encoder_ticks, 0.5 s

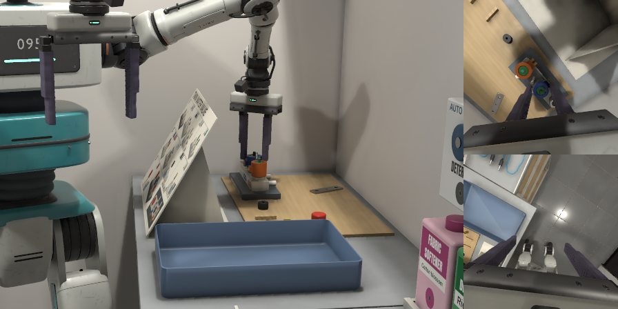R joints 116 6 -91 76 115 -97 72, 440 23 332, 0 0 -100, 0 -100 0, 128. L joints 128 48 91 109 73 55 -22, -6 619 98, 0 0 -100, -78 -62 1, 48. Torso joints 382. Base. Camera 1617 -382 566, -84 48 -24, 49 87 2
3369,2113,1010,2911,3358,939,2863,128,3500,2590,3085,3291,2877,2671,1792,48,382,0,0,2048

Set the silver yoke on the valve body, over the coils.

3369,2113,1010,2910,3358,939,2863,128,3497,2547,3026,3277,2837,2744,1841,39,382,0,0,2048
